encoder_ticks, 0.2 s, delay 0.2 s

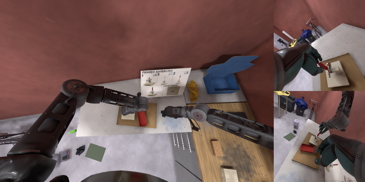R joints 75 70 -117 122 91 -28 -45, 329 -191 272, 0 1 -100, 12 99 1, 21, tips 15 29 124, 23 65 125, 6 65 125, -10 40 66. L joints 66 11 -117 87 75 -96 -167, 346 95 180, -2 1 -100, 29 -96 -1, 19, tips 16 -32 123, 24 -67 125, 6 -65 124, -10 -40 65. Torso joints 731. Base. Head 6 69. Camera 216 6 969, 36 4 -93, 11 -99 0
2900,2848,721,3439,3079,1734,1539,21,15,29,124,23,65,125,6,65,125,-10,40,66,2805,2178,716,3043,2899,953,145,19,16,-32,123,24,-67,125,6,-65,124,-10,-40,65,731,0,0,2048,2117,2830

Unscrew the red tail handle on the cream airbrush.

2900,2848,721,3439,3080,1734,1539,21,15,28,124,23,65,125,6,65,125,-10,40,66,2785,2169,706,3014,2882,974,131,27,15,-26,125,24,-68,125,6,-68,125,-10,-40,66,731,0,0,2048,2117,2830
